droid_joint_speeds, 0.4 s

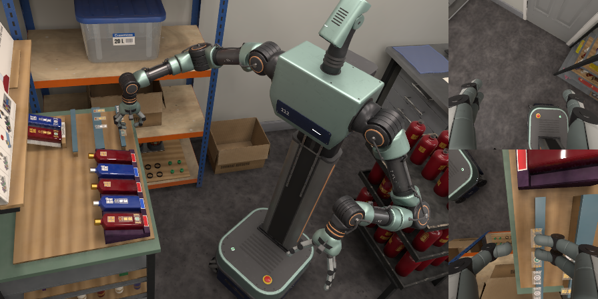R joints -5 64 68 68 -74 10, 367 -659 89, 2 -1 -100, 86 -51 2, 31, tips 0 -25 129, 12 24 130, -12 24 130. L joints -10 41 137 32 -92 119, 421 309 212, 43 0 -90, 0 -100 0, 126, tips 0 75 145, 12 -74 147, -12 -74 147. Torso joints 785. Base. Camera 1157 427 1331, -58 -41 -71, -67 73 13

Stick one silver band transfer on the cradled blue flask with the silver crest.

[0.02, -0.02, -0.04, 0.00, 0.00, -0.04, 0.75, 0.000, 0.000, 0.000, 0.000, 0.000, 0.000, 0.000, 0.000, 0.000, 0.01, -0.05, 0.02, -0.04, -0.05, -0.03, 0.00, 0.000, 0.000, 0.000, 0.000, 0.000, 0.000, 0.000, 0.000, 0.000, 0.000, -0.006, -0.023, 0.000]
